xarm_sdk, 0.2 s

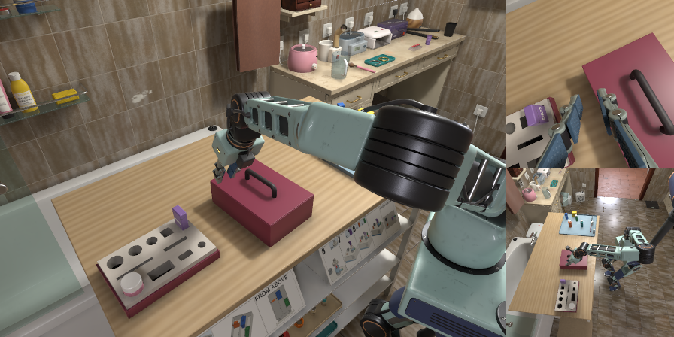R 574 56 168, 46 -22 -86, -44 -90 0, 26. Base. Camera 126 610 706, 44 -67 -60, -85 -53 -3
arm.set_servo_cartesian([574.3, 56.1, 167.5, -179.7, -30.4, -26.4])
arm.set_gripper_position(160)
base.move(0.0, 0.0, 0.0)

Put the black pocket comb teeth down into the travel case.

arm.set_servo_cartesian([546.4, 9.7, 171.1, -180.3, -30.6, -33.4])
